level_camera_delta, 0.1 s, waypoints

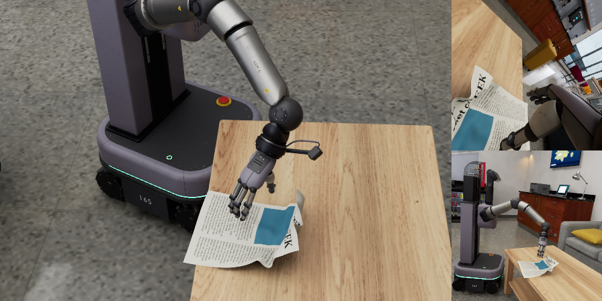R 12 1143 1106, -5 100 4, -67 -1 -74, 81, tips 13 -10 103, 18 89 104, 3 89 105, -11 90 102. Camera 1699, -3 67 74, 100 5 0

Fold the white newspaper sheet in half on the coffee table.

R498504500500499500500t500500500i500499500m500500500r500500500
